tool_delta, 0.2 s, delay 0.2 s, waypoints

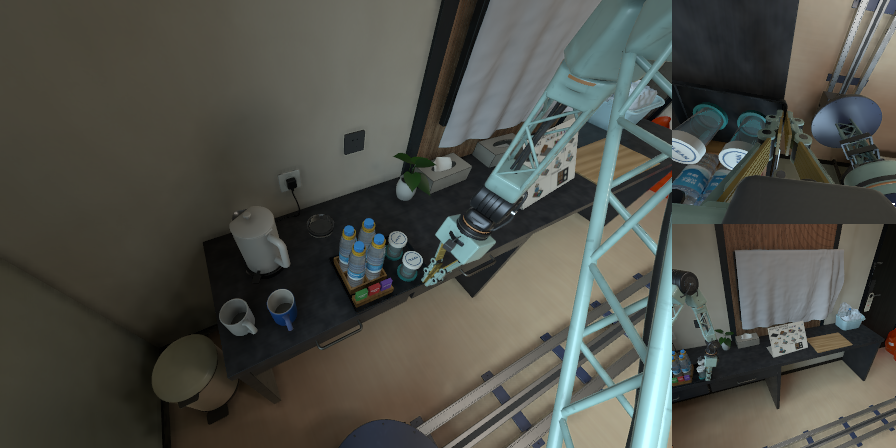R 312 784 432, -24 97 -10, 44 1 -90, 4. Base. Camera 820, 0 76 65, 100 0 0

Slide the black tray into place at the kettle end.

R447468515500498501497 B500500500
